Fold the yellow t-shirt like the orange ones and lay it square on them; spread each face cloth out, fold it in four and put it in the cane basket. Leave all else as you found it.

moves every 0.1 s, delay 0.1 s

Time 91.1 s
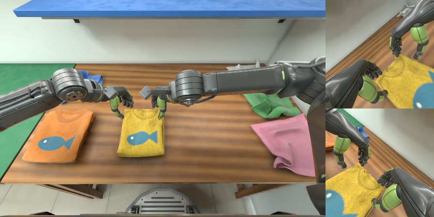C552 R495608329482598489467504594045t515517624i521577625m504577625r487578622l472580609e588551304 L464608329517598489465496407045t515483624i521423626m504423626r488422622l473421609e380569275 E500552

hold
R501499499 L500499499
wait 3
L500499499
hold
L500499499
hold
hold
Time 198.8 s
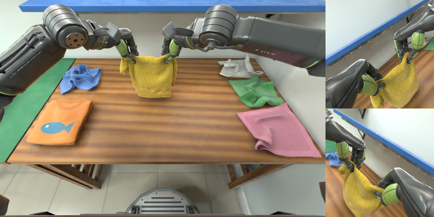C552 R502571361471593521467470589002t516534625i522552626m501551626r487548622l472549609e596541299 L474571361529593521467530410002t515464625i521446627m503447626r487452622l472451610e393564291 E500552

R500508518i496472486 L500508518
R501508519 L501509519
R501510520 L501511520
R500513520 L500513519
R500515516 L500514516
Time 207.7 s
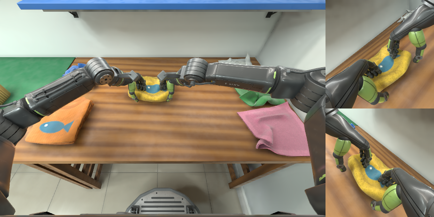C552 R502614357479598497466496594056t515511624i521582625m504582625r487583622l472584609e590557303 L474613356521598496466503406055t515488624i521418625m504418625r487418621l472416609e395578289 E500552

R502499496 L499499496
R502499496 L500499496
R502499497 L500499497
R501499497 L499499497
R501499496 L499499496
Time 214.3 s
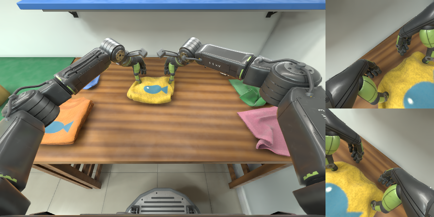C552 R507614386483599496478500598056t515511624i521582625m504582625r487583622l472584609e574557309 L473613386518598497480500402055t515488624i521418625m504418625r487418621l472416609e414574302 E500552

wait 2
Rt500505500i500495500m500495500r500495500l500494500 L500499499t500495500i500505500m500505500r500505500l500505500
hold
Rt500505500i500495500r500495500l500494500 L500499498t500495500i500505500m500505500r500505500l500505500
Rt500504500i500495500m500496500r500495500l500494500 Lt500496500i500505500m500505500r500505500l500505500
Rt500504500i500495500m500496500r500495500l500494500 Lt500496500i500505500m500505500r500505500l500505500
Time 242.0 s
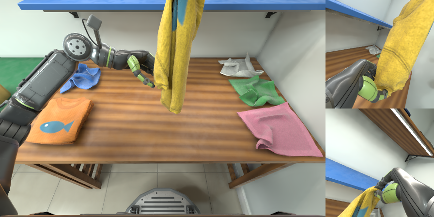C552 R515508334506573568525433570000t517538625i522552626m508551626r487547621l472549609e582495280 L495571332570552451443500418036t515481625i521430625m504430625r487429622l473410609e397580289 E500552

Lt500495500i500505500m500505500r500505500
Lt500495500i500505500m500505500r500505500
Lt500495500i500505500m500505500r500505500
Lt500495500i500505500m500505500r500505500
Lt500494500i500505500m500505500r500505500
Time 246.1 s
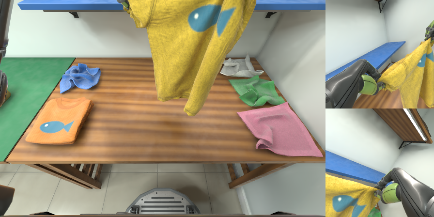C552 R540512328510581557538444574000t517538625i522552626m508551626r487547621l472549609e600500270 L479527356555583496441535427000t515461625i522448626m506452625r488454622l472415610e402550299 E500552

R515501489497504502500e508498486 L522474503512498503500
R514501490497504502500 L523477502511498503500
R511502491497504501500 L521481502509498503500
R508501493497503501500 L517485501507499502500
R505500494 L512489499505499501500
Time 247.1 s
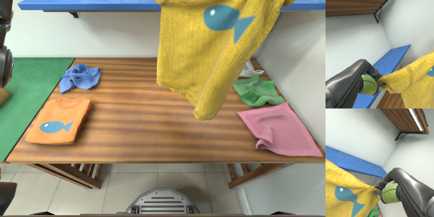C552 R548514322511585551546450574000t517538625i522552626m508551626r487547621l472549609e605500264 L492514359549585517441547434000t515461625i522448626m506452625r488453622l472414610e412538304 E500552

hold
hold
hold
R499499499
R498499499 L499499499
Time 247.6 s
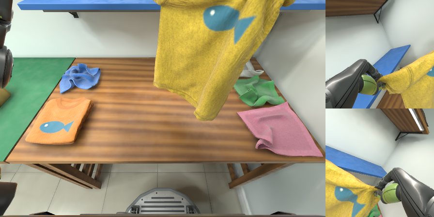C552 R548514322511585551546450574000t517538625i522552626m508551626r487547621l472549609e605500264 L492514359549585517441547434000t515461625i522448626m506452625r488453622l472414610e412538304 E500552

hold
hold
hold
hold
hold
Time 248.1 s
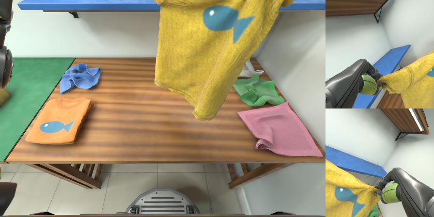C552 R548514322511585551546450574000t517538625i522552626m508551626r487547621l472549609e605499264 L492514359549585517441547434000t515461625i522448626m506452625r488453622l472414610e412538304 E500552

hold
hold
hold
hold
R504504495499500501500 L507505498
R509511491498501502500 L514511498500501500500
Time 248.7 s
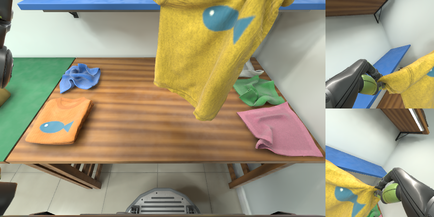C552 R548514322511586551546450574000t517538625i522552626m508551626r487547621l472549609e605499264 L492514359549585517441547434000t515461625i522448626m506452625r488453622l472414610e412538304 E500552

R513518487496502503500 L521519498
R513523485494502503500 L524524497
R510525485494502504500 L521526497
R506524486495502504500 L514525497
R501523489495501503500e506506498 L505524497500501500500
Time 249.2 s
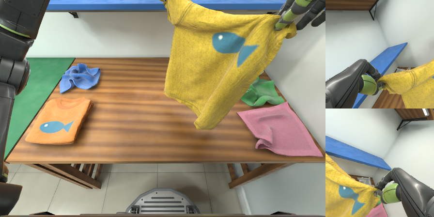C552 R553526315507590543551460576000t517538625i522552626m508551626r487547621l472549609e611505262 L503526359549585516441547434000t515461625i522448626m506452625r488453622l472414610e414544306 E500552

R496523491495501503500e501502501 L497523497
R489521493495501503500e495498506 L489522497500501500500
R482521494495501503500e488490507 L483522497500501501500e482513492
R476521494495501503500e482483506 L478521497499501502500
R473520494495501503500e477482511 L474521496499501502500
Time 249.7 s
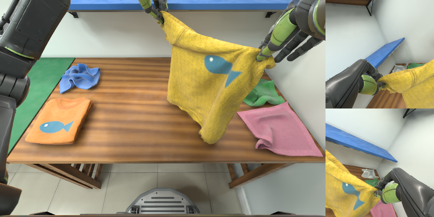C552 R548539311502594535554470578000t517538625i522552626m508551626r487547621l472549609e610505263 L499539357548586516439546435000t515461625i522448626m506452625r488453622l472413610e409553303 E500552

R470520494495501503500e474485517 L472520496500502502500
R468520495495501503500e471487520 L471520497500502503500
R468520497495501503500e469489521 L471520497500502503500
R470520498496500503500 L472520498
R472521498496500503500 L475520498500501501500
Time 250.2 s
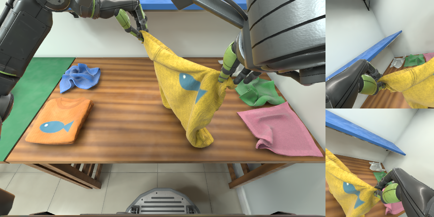C552 R531552309498597526557480580000t517538625i522552626m508551626r487547621l472549609e592496274 L482552356545588514435543437000t515461625i522448626m506452625r488453622l472413610e396562294 E500552

R474521499496501504500 L478520499500502501500
R476521500496501504500 L480520500501502502500
R477521500496501503500 L480521501
R477521500497501503500 L480521502501501501500
R477521500497501503500 L480520503501502501500
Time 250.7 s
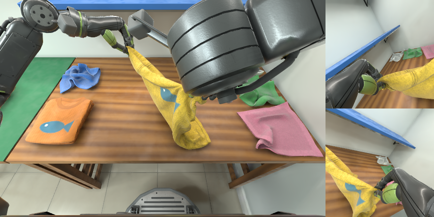C552 R518563309493598519559489580000t517538625i522552626m508551626r487547621l472549609e580496283 L471563356544589514433542439000t515461625i522448626m506452625r488453622l472413610e390567288 E500552

R477522501496501503500e474505515 L480520504
R477522501496501503500 L481520504500501501500
R477522501497500503500 L482519504
R478522501497500503500e477517518 L482519505501502500500
R479522501497501503500e477519518 L482519505
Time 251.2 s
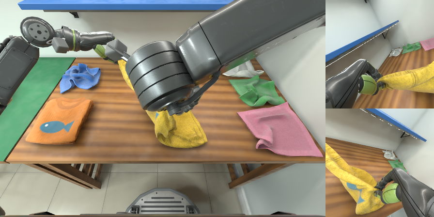C552 R505576309488598513561497579000t517538625i522552626m508551626r487547621l472549609e566500291 L461574359543589514431542441000t515461625i522448626m506452625r488453622l472413610e387572282 E500552

R479522501 L483518506
R479522502498500502500 L484517507500501501500
R479522504498500502500 L485517508500502501500
R480522506498500502500 L486517509
R480522507498500502500 L485517511500501500500
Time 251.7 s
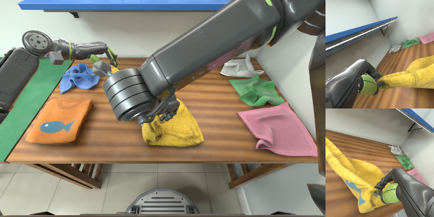C552 R493589311485599509562502579000t517538625i522552626m508551626r487547621l472549609e553509299 L451585363543589513430542443000t515461625i522448626m506452625r488453622l472413610e386576280 E500552

R480523508498500502500e485529514 L485516512
R480523509498499502500e489540518 L485516514
R481523511498499502500e490544517 L487515515500501500500
R482522512499500502500e491544514 L487515516
R483521511e491540510 L488513515501501501500
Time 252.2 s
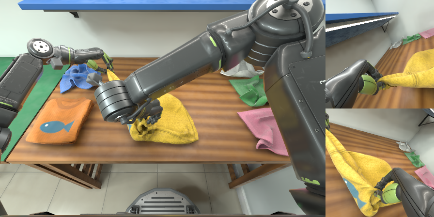C552 R481602316482598505561507579000t517538625i522552626m508551626r487547621l472549609e545526307 L443594371544589512429542444000t515461625i522448626m506452625r488453622l472413610e390579282 E500552

R486518509500500501500e491533506 L490511513
R490512507500500501500e493522503 L493507509
R493508505e496517502 L496505506
R497504502500500501500e498509501
hold
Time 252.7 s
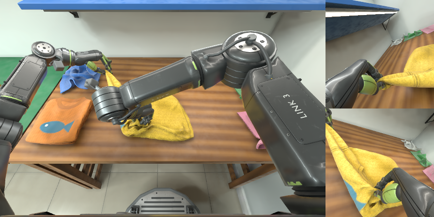C552 R475610321481598504561509579000t517538625i522552626m508551626r487547621l472549609e541542310 L438600377543589512428542445000t515461625i522448626m506452625r488453622l472413610e394579287 E500552

hold
L500499499500500500500
hold
hold
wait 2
L502498500
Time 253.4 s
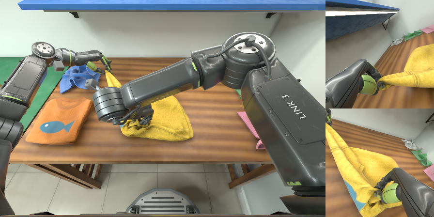C552 R475610321481598504561509579000t517538625i522552626m508551626r487547621l472549609e541542310 L438600377543589512428542444000t515461625i522448626m506452625r488453622l472413610e395579287 E500552

R502499499 L502498500
L502498499
hold
L501498499
hold
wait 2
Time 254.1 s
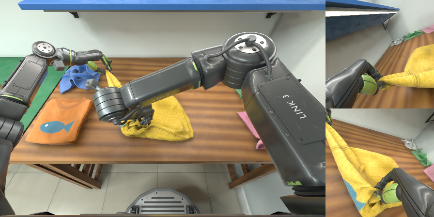C552 R475610321481598504561509579000t517538625i522552626m508551626r487547621l472549609e542542310 L438600377543589512428542444000t515461625i522448626m506452625r488453622l472413610e395579287 E500552

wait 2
Rt504539479i497477489m497488494r500502501l499502500
Rt501520491i499494497m496500498r499513502l497512502
Rt499490499i501517500m496519500r497530503l498525502
Rt498474500i501525500m497527500r499529500l501531500
Rt499468500i498528498m498523499r501518499
Rt499479500i498518499m499516499r502509498
Rt500493500i499507500m499507500r502505499l501504499
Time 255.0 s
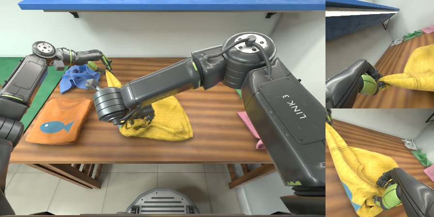C552 R475610321481598504561509579042t515518625i522575626m505575625r486577623l471580610e542542310 L438600377543589512428542444000t515461625i522448626m506452625r488453622l472413610e395579287 E500552

Ri500501500r501504499
Rt500501500
hold
hold
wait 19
R502494500501499499500e500501500
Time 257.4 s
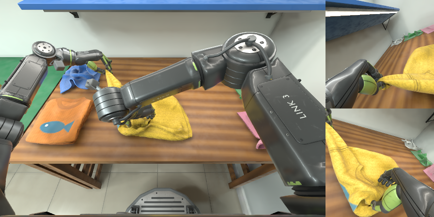C552 R475610321481598504561509579055t515512624i521582625m504582625r488582621l472584609e542542310 L438600377543589512428542444000t515461625i522448626m506452625r488453622l472413610e395579287 E500552

R504488500501498498500e502500500
R506481500502496497500e506500501
R507477501503495496500
R507478501502495496500
R506481500502496497500
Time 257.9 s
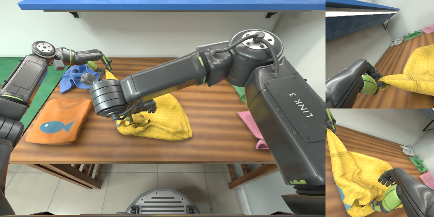C552 R478601322486599506556503583055t515512624i521582625m504582625r488582621l472584609e544539310 L438600377543589512428542444000t515461625i522448626m506452625r488453622l472413610e395579287 E500552

R504485500502497498500
R503489500
R502494500500499499500
hold
hold
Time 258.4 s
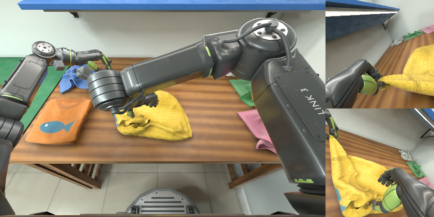C552 R479596322489599507553500585055t515512624i521582625m504582625r488582621l472584609e545536309 L438600377543589512428542444000t515461625i522448626m506452625r488453622l472413610e395579287 E500552

hold
R509497503500497500500
R517495508500494499500e521491500
R527493514500491499500e533489499
R532493518499489498500e541492498
R534493521499488498500
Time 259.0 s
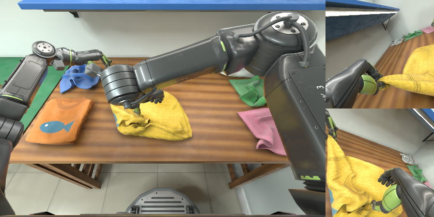C552 R485594326489599506546500589055t515512624i521582625m504582625r488582621l472584609e554533309 L439600377544589512428542444000t515461625i522448626m506452625r488453622l472413610e395579287 E500552

R534495521500487498500
R533496521500487498500
R531497522499488498500
R530499523500488497500
R529500523500488497500
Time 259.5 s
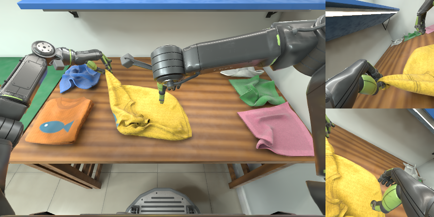C552 R503592338492600502524500597055t515512624i521582625m504582625r488582621l472584609e577532306 L438599377543589512428542444000t515461625i522448626m506452625r488453622l472413610e394579287 E500552

R528502524500487498500
R528505525500487498500
R527508525501488498500
R525509524501488498500
R523509523500488498500
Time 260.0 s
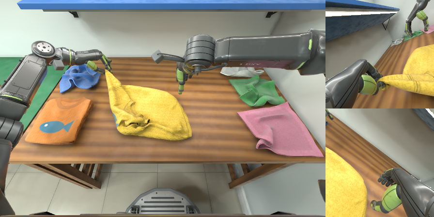C552 R518595352496600500500500600055t515512624i521582625m504582625r488582621l472584609e592536300 L438599377543589512428542444000t515461625i522448626m506452625r488453622l472413610e394579287 E500552

R519508520500490498500
R514507515501493498500
R510505510501495499500
R505501505
hold
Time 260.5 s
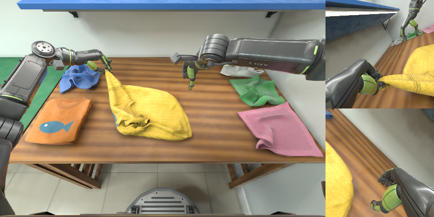C552 R527600362500600500483500599055t515512624i521582625m504582625r488582621l472584609e597540298 L438599377543589512428542444000t515461625i522448626m506452625r488453622l472413610e394579287 E500552

hold
R501499499
R501499499 L501498498
R501499498500500501500 L503495493501501499500
R501498497500500503500 L505490487502503498500
R501496495499501504500 L508484480504504498500
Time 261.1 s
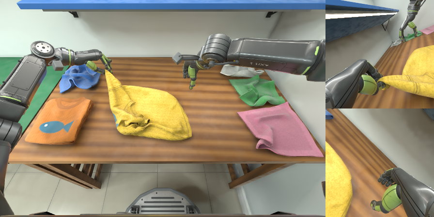C552 R527600362499600500483500599055t515512624i521582625m504582625r488582621l472584609e598540298 L439598375544589512428543446000t515461625i522448626m506452625r488453622l472413610e394579286 E500552

R501496495499501505500 L511479476505504497500e486501484
R501496495499501506500 L512477475505505496500e487500484
R502496495499501506500 L512476476505505496500
R502496495499501506500 L512476479505505496500
R501497494499501506500 L511475482504505496500
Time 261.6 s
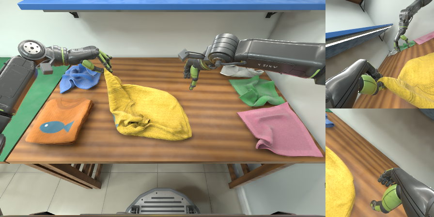C552 R527598360489599499485500599055t515512624i521582625m504582625r488582621l472584609e602541295 L445587364551585517427552456000t515461625i522448626m506452625r488453622l472413610e387580279 E500552

R501497494499501506500 L511473485504504495500
R501496495499501506500 L512473487504504495500
R501497495499501506500 L512472489504504495500
R501497495499501506500 L513471491503504495500
R501497495499501506500 L513470492503504495500
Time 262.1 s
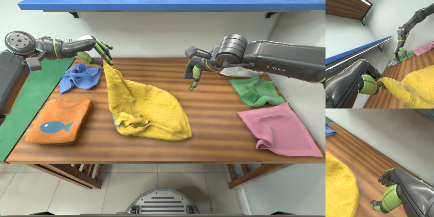C552 R527597357478597497487500599055t515512624i521582625m504582625r488582621l472584609e606543292 L451573357559578519429562466000t515461625i522448626m506452625r488453622l472413610e385580277 E500552

R501497495499501506500 L513469492503504495500e502494506
R500498494500501506500 L512469493503504495500
R500497494500502506500 L511468493503504495500
R500497495499502506500 L511468493503504495500
R500497495499501506500 L511468494503503495500
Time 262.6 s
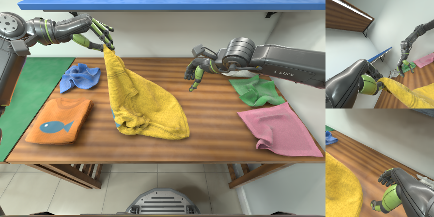C552 R526596355467594497489500599055t515512624i521582625m504582625r488582621l472584609e609545289 L457556354567572518433570474000t515461625i522448626m506452625r488453622l472413610e387577281 E500552

R500497495500501506500 L511468494503503495500
R500497495500501506500 L511468494503503495500
R500497496499502506500 L510468494502503495500e505490509
R500498496499502507500 L509468494502503495500
R499498495500502506500 L509469494502503496500
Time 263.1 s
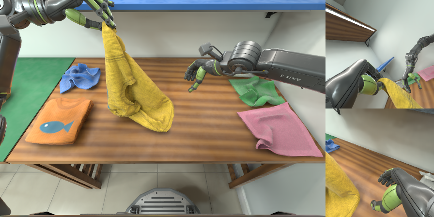C552 R526595353456590496492500600055t515512624i521582625m504582625r488582621l472584609e612547286 L463539351575564517438577481000t515461625i522448626m506452625r488453622l472413610e390573286 E500552

R499498495500502506500 L509469494502502496500
R499496496500502506500 L508468494502502496500
R499497496500502506500 L508467495502502496500
R499498495500502506500 L508467495502502496500
R499498495499502506500 L508468495502502496500
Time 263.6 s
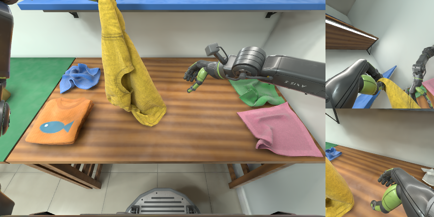C552 R525594351446584498496500600055t515512624i521582625m504582625r488582621l472584609e615549283 L468522349580558516443581487000t515461625i522448626m506452625r488453622l472413610e394567292 E500552

R499497496500502505500 L506471495502502496500
R498497497500502505500 L505475496501502497500e506487507
R499498498500501504500e502499498 L504480497501501498500e503488504
R499499498500501502500 L503486497501501498500
L501492498
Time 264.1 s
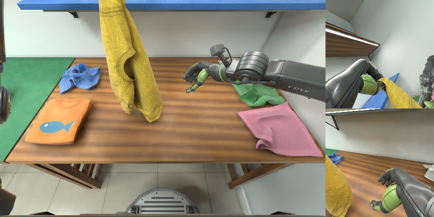C552 R524592350439579500499500600055t515512624i521582625m504582625r488582621l472584609e617551281 L471508347583553515447585491000t515461625i522448626m506452625r488453622l472413610e398560296 E500552

hold
hold
hold
hold
hold
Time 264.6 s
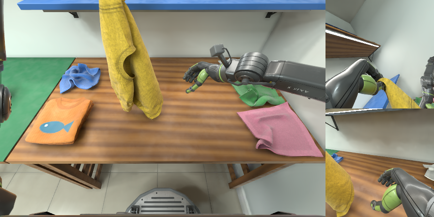C552 R524593350439579500500500600055t515512624i521582625m504582625r488582621l472584609e617550281 L471508347584553515448585491000t515461625i522448626m506452625r488453622l472413610e398559296 E500552

hold
R499499499 L499500498
hold
hold
hold
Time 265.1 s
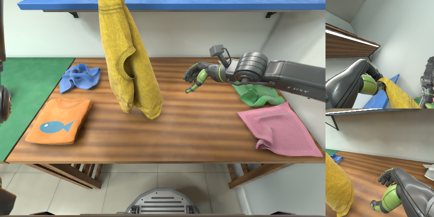C552 R523593350439579500500500600055t515512624i521582625m504582625r488582621l472584609e617550281 L471508347584553515448585491000t515461625i522448626m506452625r488453622l472413610e398560296 E500552

L500499499
hold
hold
hold
hold
hold
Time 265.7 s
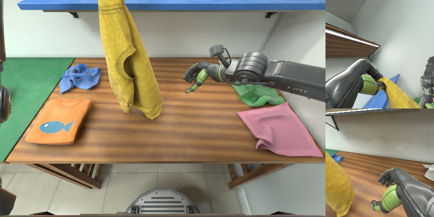C552 R523593350439579500500500600055t515512624i521582625m504582625r488582621l472584609e617550281 L471508347584553515448585491000t515461625i522448626m506452625r488453622l472413610e398560296 E500552

hold
R499498500500498501500 L500495495500503501500
R498498502500496501500 L500491491500506502500
R497499504500494501500 L501488486500509503500
R496499504500493501500 L501487483500512504500
R496498505500493501500 L501487483500514504500
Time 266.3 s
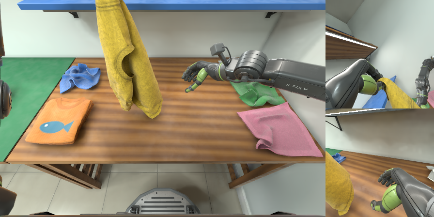C552 R523593351438578496494500600055t515512624i521582625m504582625r488582621l472584609e616550282 L471505344583555508445584495000t515461625i522448626m506452625r488453622l472413610e400556298 E500552

R496498504500494501500 L500489484500514504500
R495499504500494501500 L501492484500514503500
R495499503500494501500 L501494484500514503500
R496499503501495501500 L500494485501514503500
R496499503501496501500 L500495486501514503500
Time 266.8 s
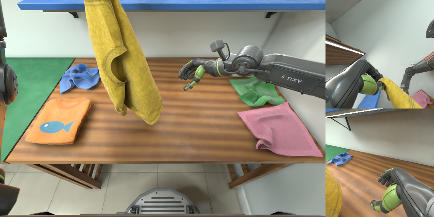C552 R520592353437577488482500598055t515512624i521582625m504582625r488582621l472584609e614551285 L471501334579560486441580510000t515461625i522448626m506452625r488453622l472413610e407549302 E500552

R496499502500495501500 L501495486501514502500
R496498502500496501500 L501496487500514502500
R496499501500497500500 L501497488500513502500
R496499501500497500500 L501498490501511502500
R497499500 L500498492501508501500
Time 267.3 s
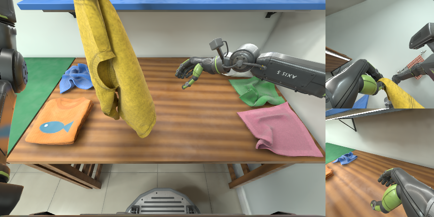C552 R518592354438576484474500597055t515512624i521582625m504582625r488582621l472584609e611552287 L471499327570564468442577526000t515461625i522448626m506452625r488453622l472413610e415543305 E500552

R499499500500499500500 L500499494500506500500
L500499496500503500500
L500499498
hold
hold
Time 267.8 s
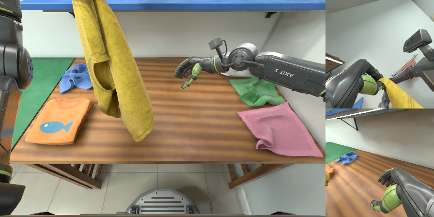C552 R517592355438576482472500596055t515512624i521582625m504582625r488582621l472584609e611553288 L471499325566564462444577532000t515461625i522448626m506452625r488453622l472413610e418542306 E500552

hold
hold
hold
hold
hold
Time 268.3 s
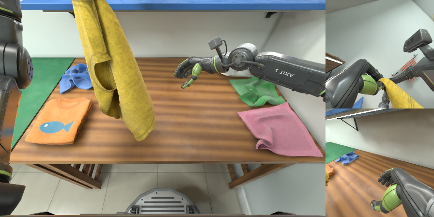C552 R517592355438576482472500596055t515512624i521582625m504582625r488582621l472584609e611553288 L471499325566564462444576532000t515461625i522448626m506452625r488453622l472413610e418542306 E500552

hold
hold
hold
hold
hold
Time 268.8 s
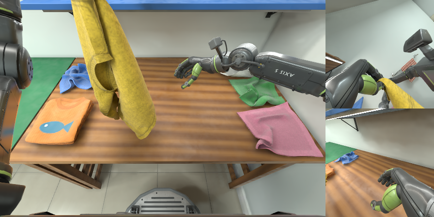C552 R517592355438576482472500596055t515512624i521582625m504582625r488582621l472584609e611553288 L471499325566564462444576532000t515461625i522448626m506452625r488453622l472413610e418542306 E500552

hold
hold
hold
R502497499501500498500 L504499508500499500500
R504496499501500496500 L508500519500497500500
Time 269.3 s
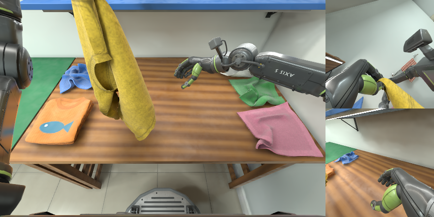C552 R517592355438576482472500596055t515512624i521582625m504582625r488582621l472584609e611553288 L471499325566564462444577532000t515461625i522448626m506452625r488453622l472413610e418542306 E500552

R508494500501501495500 L511501529500495500500
R510494500502502494500 L512503536500494500500
R510493500502502493500 L511505534500494500500
R509493500502501493500e500489499 L509507528501495500500
R507493500502501493500e499488500 L505508518501495500500
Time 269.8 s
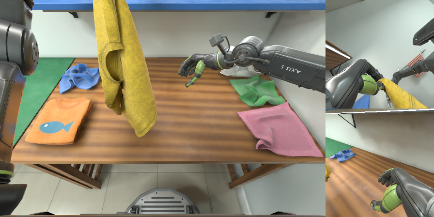C552 R522590355445582485474500597055t515512624i521582625m504582625r488582621l472584609e611549287 L477501341570564467442577526000t515461625i522448626m506452625r488453622l472413610e428532307 E500552

R505494500502501493500 L501510509501496500500
R503496500501502494500 L495514501500497500500
R503494501501502494500 L492515495500497500500e477529502
R503495500501502494500 L487520491501497501500e471533499
R503495500502502494500 L483524489e472533496
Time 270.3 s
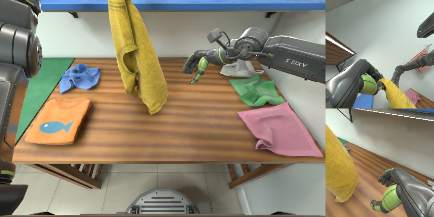C552 R525588356455589489477500597055t515512624i521582625m504582625r488582621l472584609e611544287 L477508346571564473440576523000t515461625i522448626m506452625r488453622l472413610e425536307 E500552

R503496500502502494500 L480527487500499500500
R502496500501502495500 L479529486500498501500
R502497499501502495500 L478529485
R501496499501502495500 L478529485500499501500
R501497499501501495500 L479529485500499501500
